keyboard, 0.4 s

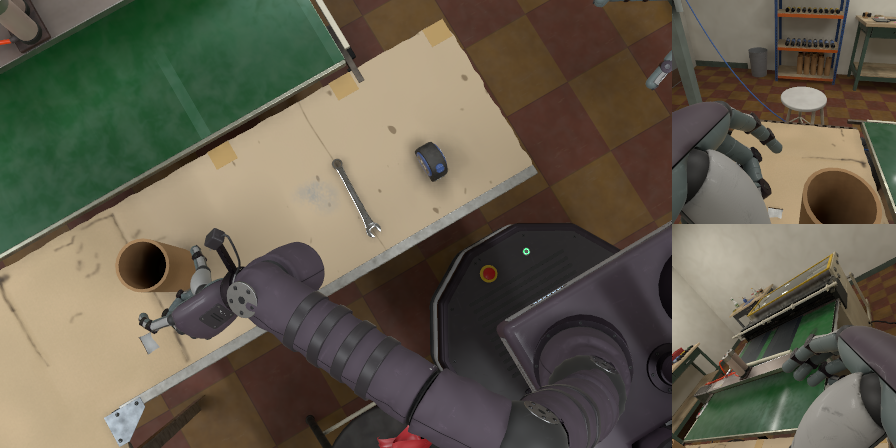R 403 945 338, -84 31 -45, -47 0 88, 114, tips 15 -24 137, 21 109 141, 4 109 141, -13 110 136, -28 111 118. L -244 1109 8, -52 79 31, 59 7 81, 76, tips 15 20 138, 15 -106 141, 6 -35 80, -9 -32 71, -22 -32 63. Camera 1420, 1 100 9, 100 -1 0

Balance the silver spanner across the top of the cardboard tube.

L> d64 f34 w26 k4 e5 l4 x29 thumb 0 -13 -3 index 0 15 -1
